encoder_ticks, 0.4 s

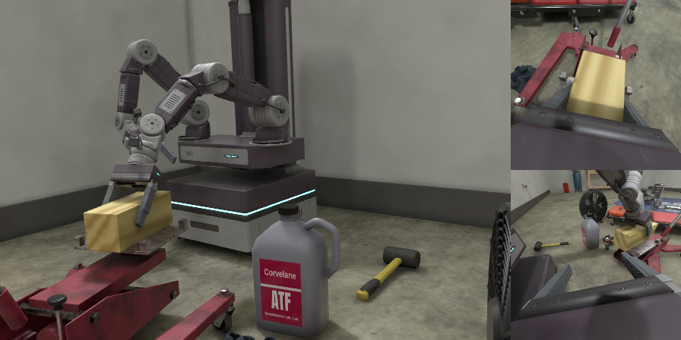R joints 17 33 136 82 67 0, 373 -35 359, 23 88 -41, 97 -16 20, 110. L joints -2 60 68 131 -19 65, 705 231 270, 62 23 -75, 34 -94 0, 89. Torso joints 19. Camera 1341 1178 560, -76 -63 -17, -63 77 -5
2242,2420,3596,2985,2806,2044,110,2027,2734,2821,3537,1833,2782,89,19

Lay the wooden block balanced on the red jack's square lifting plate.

2242,2421,3595,2985,2806,2044,110,2026,2735,2829,3521,1837,2799,110,19
